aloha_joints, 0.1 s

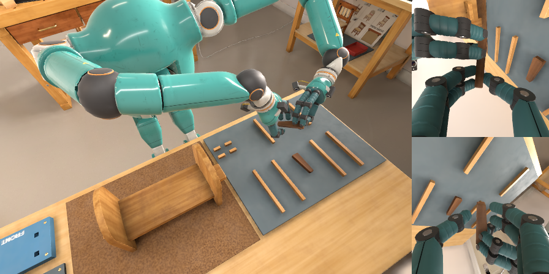R joints 130 14 -93 72 -71 43 131, 469 284 923, 9 55 -83, -67 65 36, 27, tips 0 -22 145, 12 22 147, -12 22 147. L joints 55 107 -57 103 10 44 49, 500 321 937, 43 -82 -36, 14 46 -88, 5, tips 0 10 145, 12 -12 146, -12 -12 146. Torso joints 401. Base. Camera 742 -77 1445, -54 21 -81, 45 89 -8
[0.965, 1.871, -1.000, 1.803, 0.168, 0.771, 0.860, 0.04, 0.000, 0.010, 0.145, 0.012, -0.012, 0.146, -0.012, -0.012, 0.146, 2.277, 0.252, -1.617, 1.264, -1.241, 0.746, 2.288, 0.21, 0.000, -0.022, 0.145, 0.012, 0.022, 0.147, -0.012, 0.022, 0.147, 0.401, 0.000, 0.000, 0.000]

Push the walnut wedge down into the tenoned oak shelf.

[0.965, 1.872, -1.000, 1.803, 0.167, 0.771, 0.861, 0.00, 0.000, -0.018, 0.128, 0.012, 0.012, 0.135, -0.012, 0.010, 0.135, 2.277, 0.254, -1.616, 1.266, -1.241, 0.746, 2.288, 0.24, 0.000, -0.023, 0.145, 0.012, 0.023, 0.147, -0.012, 0.023, 0.147, 0.401, 0.000, 0.000, 0.000]
